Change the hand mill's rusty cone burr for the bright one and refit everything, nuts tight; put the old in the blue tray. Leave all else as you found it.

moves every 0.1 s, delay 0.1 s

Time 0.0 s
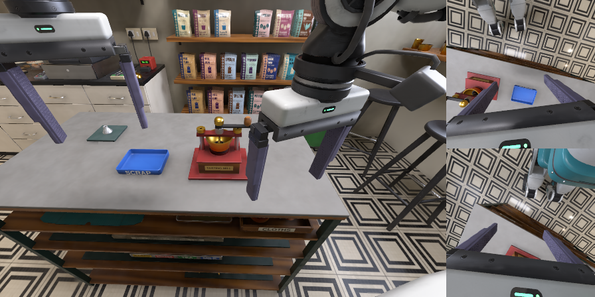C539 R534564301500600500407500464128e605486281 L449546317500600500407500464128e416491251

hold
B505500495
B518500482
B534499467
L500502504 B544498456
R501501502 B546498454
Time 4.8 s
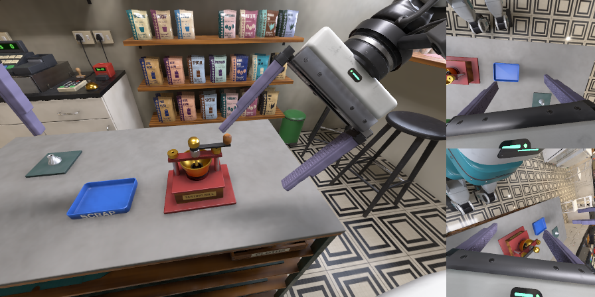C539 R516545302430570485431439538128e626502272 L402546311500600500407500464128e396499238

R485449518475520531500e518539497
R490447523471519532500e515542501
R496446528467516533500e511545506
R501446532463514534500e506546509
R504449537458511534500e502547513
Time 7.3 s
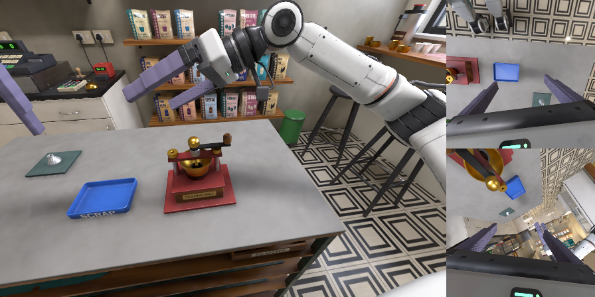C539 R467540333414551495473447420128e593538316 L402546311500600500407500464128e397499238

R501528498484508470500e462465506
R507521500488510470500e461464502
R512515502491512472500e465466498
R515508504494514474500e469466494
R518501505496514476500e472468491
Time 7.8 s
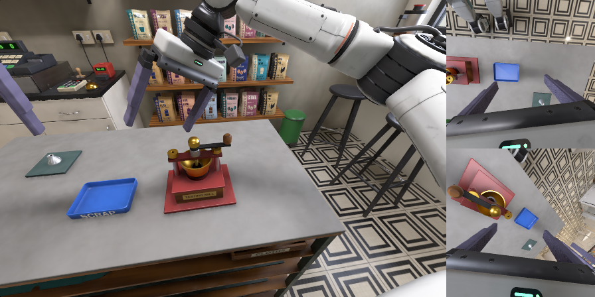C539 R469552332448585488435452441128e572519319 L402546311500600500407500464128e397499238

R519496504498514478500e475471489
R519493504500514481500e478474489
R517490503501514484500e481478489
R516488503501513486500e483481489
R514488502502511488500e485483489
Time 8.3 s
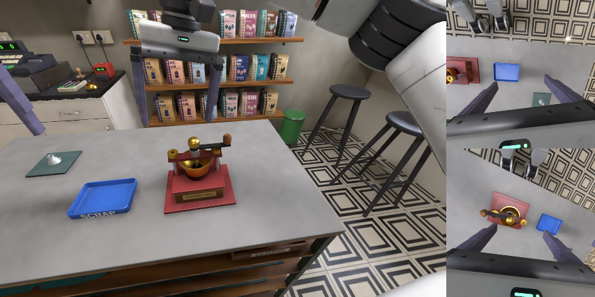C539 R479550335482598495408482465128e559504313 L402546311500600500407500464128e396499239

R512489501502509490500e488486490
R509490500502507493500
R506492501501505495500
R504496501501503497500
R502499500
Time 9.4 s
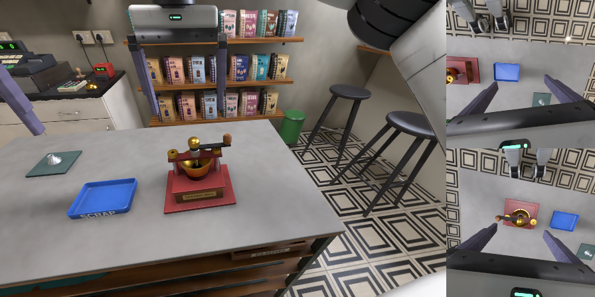C539 R486543336500600500402500481128e552497308 L402546311500600500407500464128e396499238

R500500500500500500460
R500500500500500500460
R500500500500500500464
hold
hold
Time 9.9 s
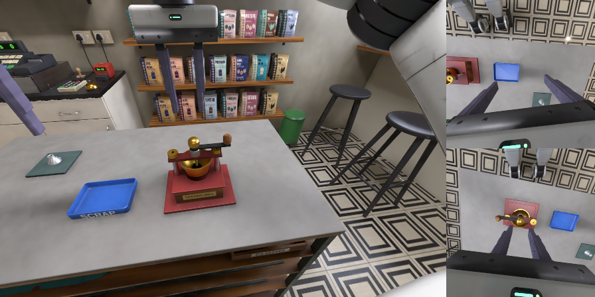C539 R486543336500600500402500482039e552497308 L402546311500600500407500464128e396499238

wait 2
R501509499
R501519498
R501531499
R501539499e509512508
R501537499e508511507 Le502497499
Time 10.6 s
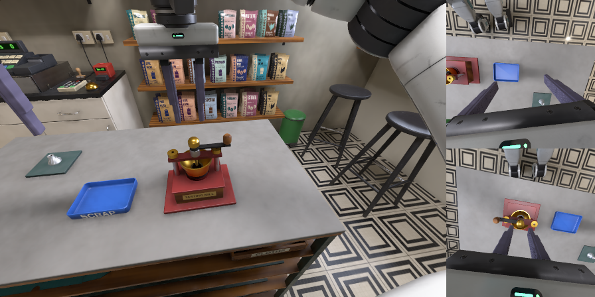C539 R486551335500600500402500482040e555500310 L402546311500600500407500464128e396499238

R500529500e505509506
R500520500
R500513500499500500460
R500506500
R500501500500500500500
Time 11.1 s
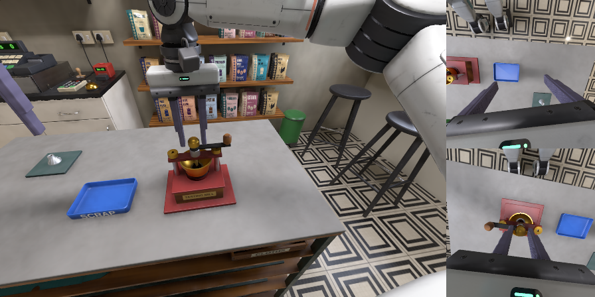C539 R486565335500600500402500482040e558505313 L402546311500600500407500464128e397498238

hold
hold
hold
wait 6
R499498499500475500500
R499498499500451500500e500507503
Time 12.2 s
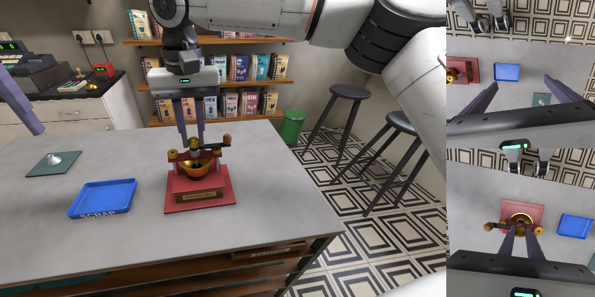C539 R486566335500600500402500482027e558505313 L401546311500600500407500464128e397498238

R499498499500443500500
R499498499500442500500e500507503
R499498499500441500500
R499498499500441500500
R499498499499441500500e500506502
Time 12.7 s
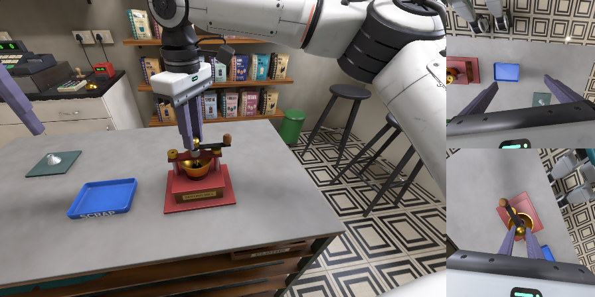C539 R486566335500600500465500406027e558509315 L401546311500600500407500464128e397498238

R499498499499441501500
R499498499499442501500
R499498499499442500500e499507502
R499498499500442500500
R499498499499441500500e499505501
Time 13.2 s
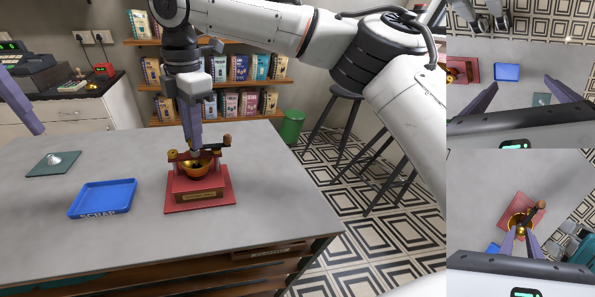C539 R486566335500600500568500427027e557514317 L401546311500600500407500464128e397498238

R499498499499441500500
R499498499499442500500
R499498499500442500500e499504501
R499498499500442501500
R499498499499441500500e499504501
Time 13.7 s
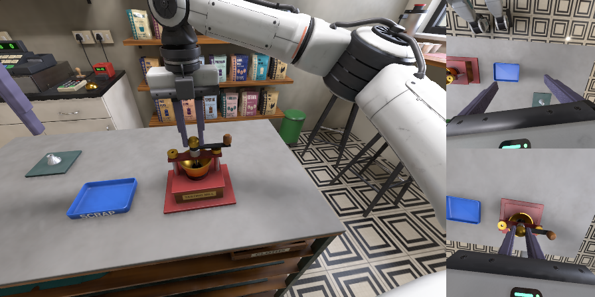C539 R486566335500600500596500528027e557517318 L401546311500600500407500464128e397498238

R499498499499445500510
R499498499500467501500
R499498499500489501500
hold
R501501500499504500500
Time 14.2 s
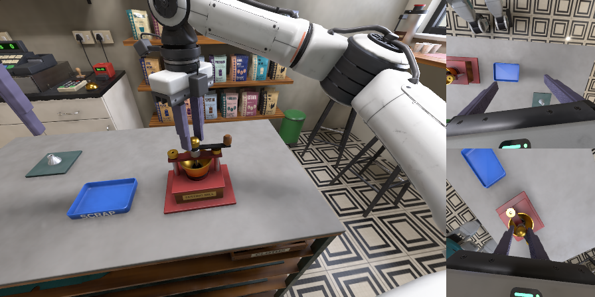C539 R486566335500600500551500586037e556519319 L402546311500600500407500464128e397498238

R501501500500525500500
R500501500500547499500e501495498
R500500500500556499500
R500500500500557500500e501493498
R500500500500558500500
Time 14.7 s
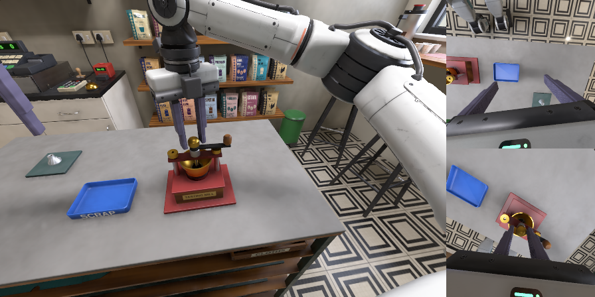C539 R486566335500600500590500543037e556517318 L401546311500600500407500464128e397498238

R500499500500558500500
R500500500500558500500e501493498
R500500500500558500500
R500500500500558500500e501492497
R500500500500558500500
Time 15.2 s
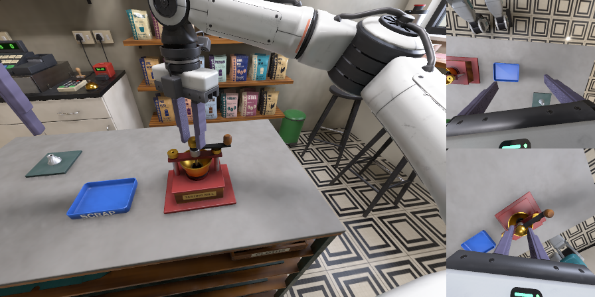C539 R486566335500600500579500438037e557514317 L402546311500600500407500464128e397498238

R500500500500557499500
R500500500500557499500e500492497
R500500500500558500500
R500500500500558500500e501491496
R500500500500558500500
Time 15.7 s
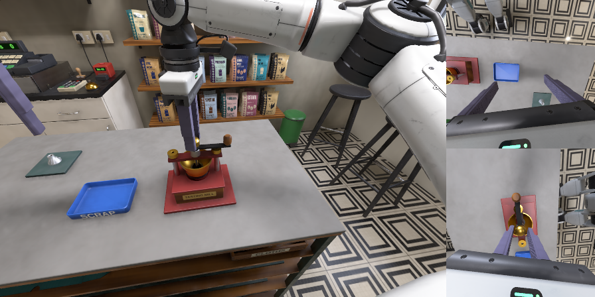C539 R486566335500600500480500402037e558510316 L402546311500600500407500464128e397498238

R500499500500558500500
R500500499500557500500e500491496
R500500500500557500500
R500500500500558500500e499490495
R500500500500558500500
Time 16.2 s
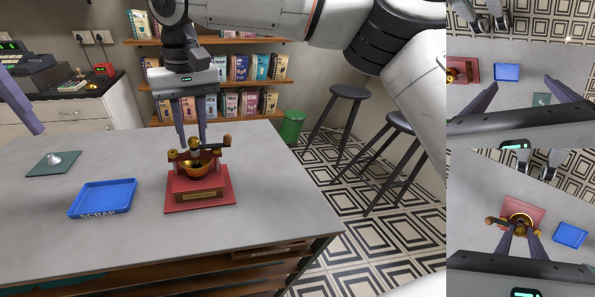C539 R486566335500600500404500473037e558505313 L402546311500600500407500464128e397498238

R500500500500558500500e499490495
R500500500500558500500
R500500500500558500500e498489493
R500500500500553500463
R500499500500533500500
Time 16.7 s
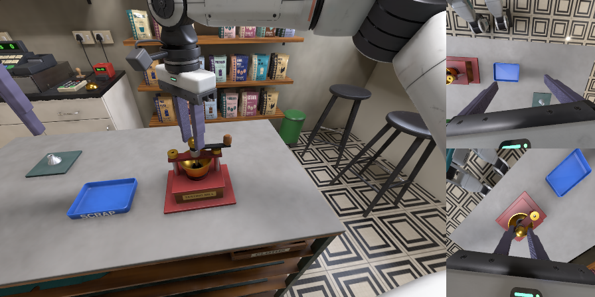C539 R486566335500600500434500575037e557500310 L401546311500600500407500464128e397498238

hold
hold
R500500500500500500500
hold
R500500500500496500500
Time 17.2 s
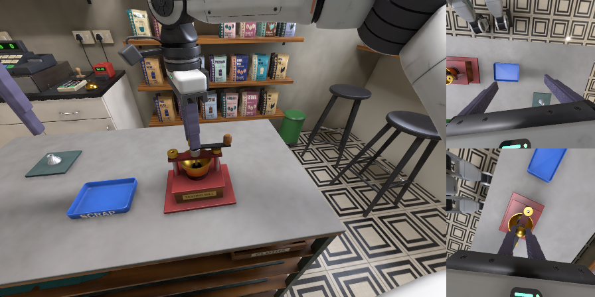C539 R486565335500600500458500591027e556498309 L402546311500600500407500464128e397498238

R500500500500475500500
R500499500500453500500e502507505
R500499500500444500500
R500499500500443500500e502509505
R500499500500443500500
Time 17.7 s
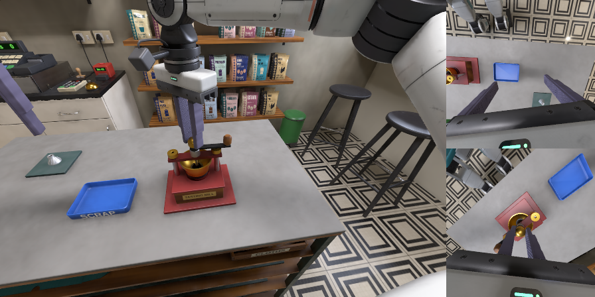C539 R486566335500600500421500561027e557501311 L402546311500600500407500464128e397498238

R500499500500442500500e501509505
R499499500499442500500
R499499500499442500500e499508504
R499499500500442501500
R499499500500442501500
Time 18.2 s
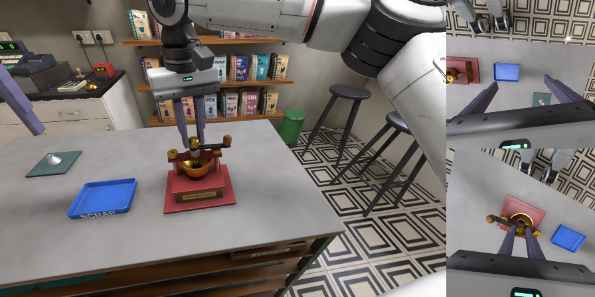C539 R486566335501600500415500447027e557507314 L402546311500600500407500464128e397498238

R498499500500442501500e499507503
R498499500500442501500
R498499500499442501500
R498499499499442501500e499506502
R498499499499442501500
